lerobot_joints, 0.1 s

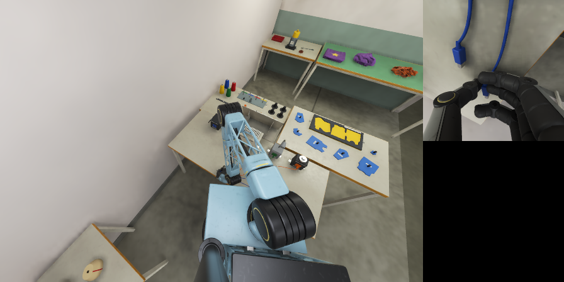R joints -19 92 -1 123 -10 -64 -141, 429 169 12, 40 30 -87, -91 27 -32, 8, tips 0 -36 179, 30 -17 150, 0 -4 166, -30 -22 139. Torso joints 876. Base. Camera 8 209 1213, 53 5 -85, 9 -100 0
{"j1.pos": -19.2, "j2.pos": 91.8, "j3.pos": -0.5, "j4.pos": 122.6, "j5.pos": -10.4, "j6.pos": -63.6, "j7.pos": -141.2, "grip.pos": 5, "thumb_x.pos": 0.0, "thumb_y.pos": -35.7, "thumb_z.pos": 178.8, "index_x.pos": 30.3, "index_y.pos": -16.9, "index_z.pos": 150.2, "middle_x.pos": 0.0, "middle_y.pos": -4.2, "middle_z.pos": 166.2, "ring_x.pos": -30.3, "ring_y.pos": -22.2, "ring_z.pos": 138.8, "t1.pos": 875.5, "forward.pos": 0.0, "left.pos": 0.0, "turn_left.pos": 0.0}

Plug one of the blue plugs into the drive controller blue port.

{"j1.pos": -19.1, "j2.pos": 91.9, "j3.pos": -0.4, "j4.pos": 122.3, "j5.pos": -11.0, "j6.pos": -62.7, "j7.pos": -140.9, "grip.pos": 0, "thumb_x.pos": 0.0, "thumb_y.pos": -14.7, "thumb_z.pos": 176.8, "index_x.pos": 30.3, "index_y.pos": -17.6, "index_z.pos": 148.6, "middle_x.pos": 0.0, "middle_y.pos": -7.2, "middle_z.pos": 164.2, "ring_x.pos": -30.3, "ring_y.pos": -22.5, "ring_z.pos": 138.9, "t1.pos": 875.1, "forward.pos": -0.1, "left.pos": 0.0, "turn_left.pos": 0.0}
